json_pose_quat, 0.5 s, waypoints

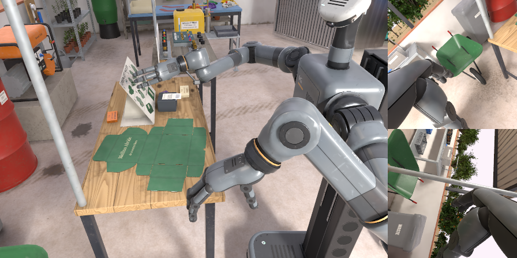R 687 -181 1204, 86 -29 -41, 40 89 21, 96, tips 17 -13 122, 29 106 123, 6 107 125, -18 107 121. L 420 457 1215, 0 0 -100, -100 0 0, 96, tips 17 13 122, 29 -106 123, 6 -107 125, -18 -107 121. Base. Camera 451 849 1655, 5 -83 -55, -100 -4 -3
{"right": {"position": [0.687, -0.181, 1.204], "rotation": [0.542, 0.229, 0.808, -0.026], "gripper": 0.096, "thumb": [0.017, -0.013, 0.122], "index": [0.029, 0.106, 0.123], "middle": [0.006, 0.107, 0.125], "ring": [-0.018, 0.107, 0.121]}, "left": {"position": [0.420, 0.457, 1.215], "rotation": [0.000, 0.707, -0.707, 0.000], "gripper": 0.096, "thumb": [0.017, 0.013, 0.122], "index": [0.029, -0.106, 0.123], "middle": [0.006, -0.107, 0.125], "ring": [-0.018, -0.107, 0.121]}, "base": [0.000, 0.000, 0.000]}

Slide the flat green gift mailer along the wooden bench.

{"right": {"position": [0.637, -0.277, 1.068], "rotation": [0.190, 0.581, 0.786, -0.091], "index": [0.029, 0.106, 0.124]}}
